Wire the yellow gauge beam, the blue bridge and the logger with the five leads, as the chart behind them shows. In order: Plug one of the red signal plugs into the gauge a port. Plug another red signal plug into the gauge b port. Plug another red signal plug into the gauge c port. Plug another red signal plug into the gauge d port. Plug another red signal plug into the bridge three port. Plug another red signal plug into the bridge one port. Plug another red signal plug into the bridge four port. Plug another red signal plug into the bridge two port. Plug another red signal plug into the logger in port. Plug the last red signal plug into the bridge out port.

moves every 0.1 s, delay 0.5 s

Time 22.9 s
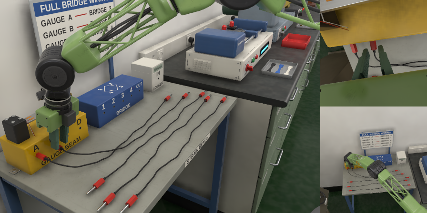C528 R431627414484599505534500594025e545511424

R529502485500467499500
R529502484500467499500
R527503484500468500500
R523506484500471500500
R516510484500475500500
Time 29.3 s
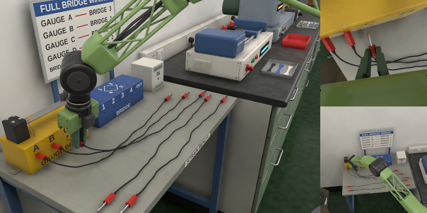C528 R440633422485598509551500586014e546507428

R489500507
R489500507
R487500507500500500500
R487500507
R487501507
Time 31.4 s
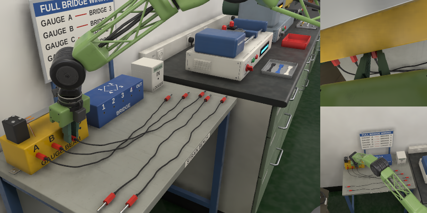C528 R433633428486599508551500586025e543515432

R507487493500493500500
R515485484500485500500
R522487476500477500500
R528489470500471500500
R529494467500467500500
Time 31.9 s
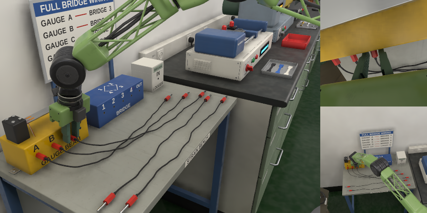C528 R433632428485599508550500586025e543513432

R529498466500466500500
R529500465500467500500
R529501464500467500500
R530502464500466500500
R530502464500466500500
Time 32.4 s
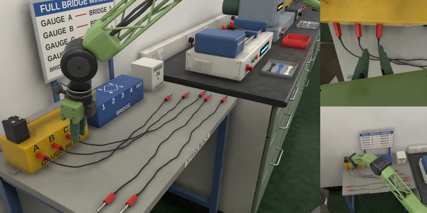C528 R444625416483599502513500599025e551497426

R528502465500467499500
R525504467500469499500
R520508469500472500500
R510513474500479500500
R501517480499487499500
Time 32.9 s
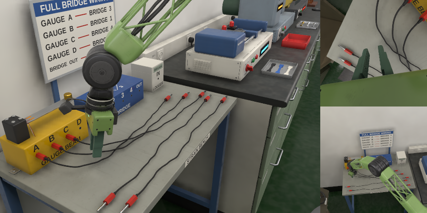C528 R460625397484598491450500587025e558488418

R498514489499493499500
R498507495500497500500
R499502498
hold
hold
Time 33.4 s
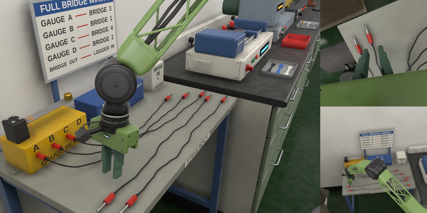C528 R471630380491598485415500552025e558490410

hold
hold
R499506499
R499513498500501500500
R498518497
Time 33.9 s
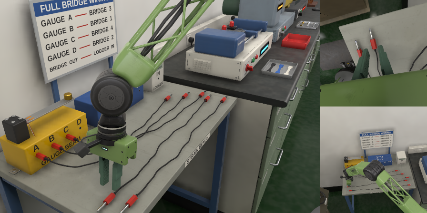C528 R470633378492598485413500548025e557492409

R498518497
R498516498
R499512498
R500508499
R500505499
R500502500
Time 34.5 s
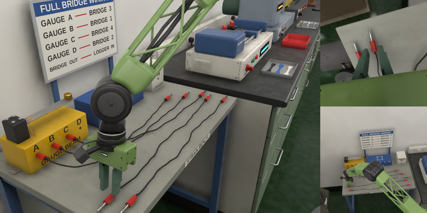C528 R469639377492598485413500549025e555497407

hold
hold
R500502500500500500490
R500502500500500500490
R500502500500500500484
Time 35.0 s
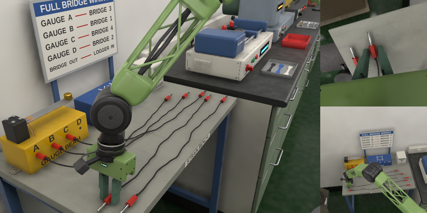C528 R469643377491598485413500549024e553500407

hold
hold
hold
R500500500500501500500
R500498500
R500492502500504500500
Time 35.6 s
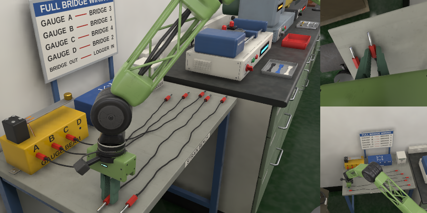C528 R469644377491599485413500549015e553500407

R499484506500508500500
R497477513500514500500
R494473522500522500500
R491473529500527500500
R489477534500530500500
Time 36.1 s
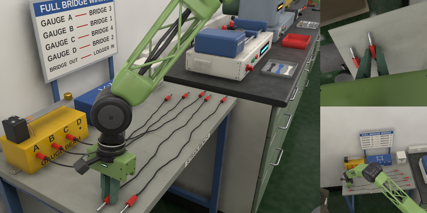C528 R469642377491599485415500552014e554498407

R488484537500532500500
R487492541500533500500
R486499543500533500500
R486502544500532500500
R486502544500532500500
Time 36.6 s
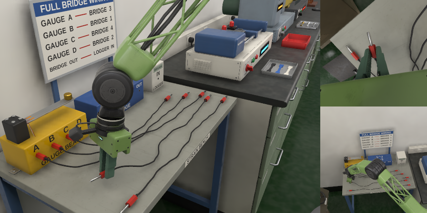C528 R465629390486598490444500583014e558489414

R486503544500532500500
R486504541501531500500
R485505537501528500500
R485508529500522500500
R485511519500515500500
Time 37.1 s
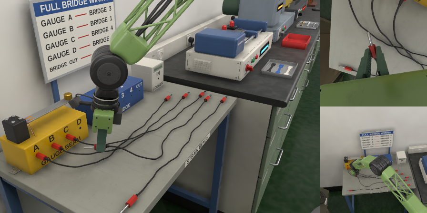C528 R457627413483598500503501600014e555490425

R488510511501508500500
R493506506500504501500
R497503502
R499501500
hold
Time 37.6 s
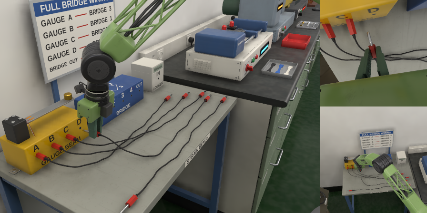C528 R449631431485599508547500588014e550498434

hold
hold
R500500504
R500500508
R499500508500501499500
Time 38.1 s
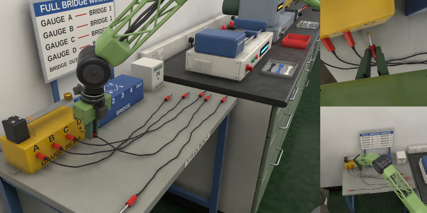C528 R447633433485598508551501586014e548501434

R498500505
R495500504501500500500
R492499505
R490500506
R488501507
R488500507
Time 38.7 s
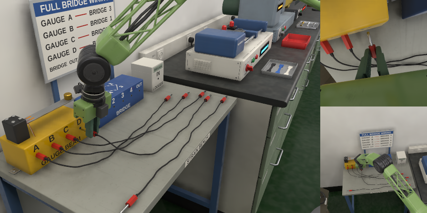C528 R447633435485599508551500586014e548501436

R487500508
R487500507
R486500508
R489500505
R493500503
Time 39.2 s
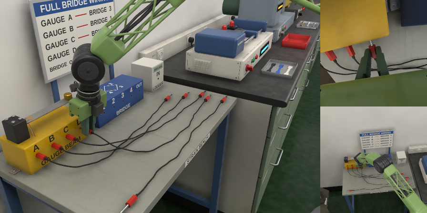C528 R442633438486599509551499586015e546506438

R496500501
R499500499
R500500499
hold
hold
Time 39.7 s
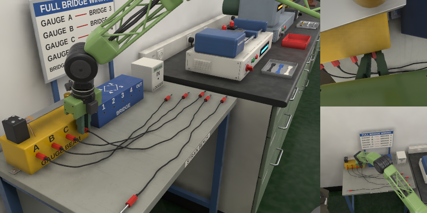C528 R439633440487599509551499586014e545509439

R500500500500500501510
hold
hold
hold
R500499500
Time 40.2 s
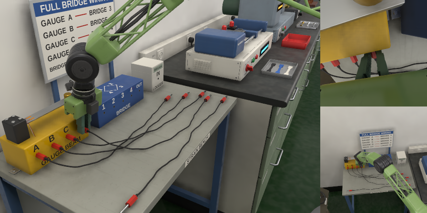C528 R439633440486599509551500586014e545508439

R501497500
R503493501500501500500
R507487503500503500500
R515484509500507500500
R527484519500513500500
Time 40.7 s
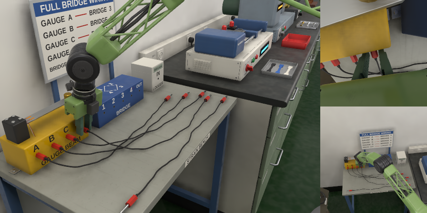C528 R439633440485599509551500586025e545507439

R535488529500519500500
R540493538500523500500
R542498545500525499500
R543499548500526499500
R543500549500526499500
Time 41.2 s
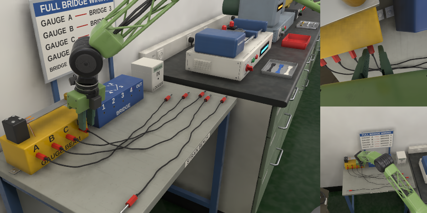C528 R445628443486598510558500582025e550497441

R543501550500526499500
R542502550500527500500
R542501549501527500500
R543501549500526499500
R542502550500526499500
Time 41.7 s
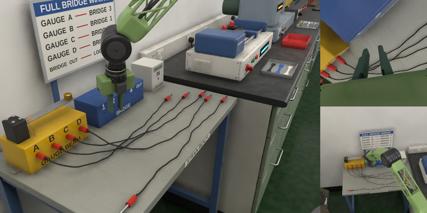C528 R467625466491598515588501547025e558483454

R541503548500525499500
R537506544500523499500
R530510537500519500500
R520515528501512500500
R510515518501507499500
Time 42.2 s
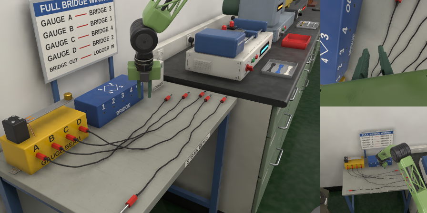C528 R490626494500599517600500498025e565475472

R504511510
R502505504500501500500
hold
hold
hold
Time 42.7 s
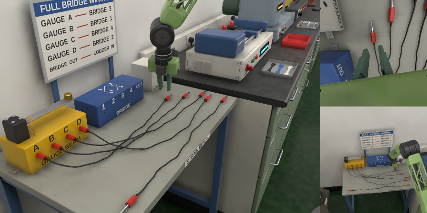C528 R506631514506598516594500465025e568476486

hold
R500506501500502500500
R501513501500504500500
R501517502500504500500
R502517503500504500500
R502516503
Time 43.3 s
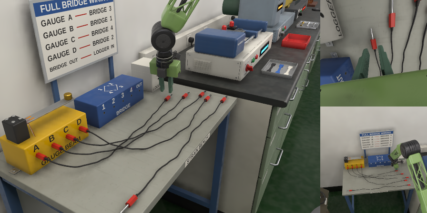C528 R507633516506598516593500463025e567477487

R501513502
R500508500
R500505500
hold
hold
